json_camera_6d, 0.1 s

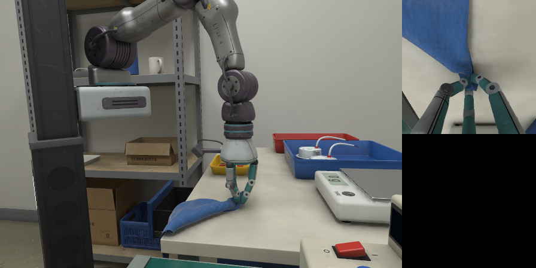R 80 131 564, 3 99 15, 66 -13 74, 0, tips 0 -3 124, 8 5 126, -5 3 127. Camera 987, -3 -99 -14
{"arm": {"position": [0.080, 0.131, 0.564], "rotation": [-0.752, -0.076, 0.655, 0.659, -0.127, 0.742], "gripper": 0.000, "thumb": [0.000, -0.003, 0.124], "index": [0.008, 0.005, 0.126], "middle": [-0.005, 0.003, 0.127]}}

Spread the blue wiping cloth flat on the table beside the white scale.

{"arm": {"position": [0.088, 0.126, 0.596], "rotation": [-0.785, -0.070, 0.615, 0.618, -0.131, 0.775], "gripper": 0.025, "thumb": [0.000, 0.014, 0.113], "index": [-0.017, -0.010, 0.107], "middle": [0.021, -0.012, 0.107]}}
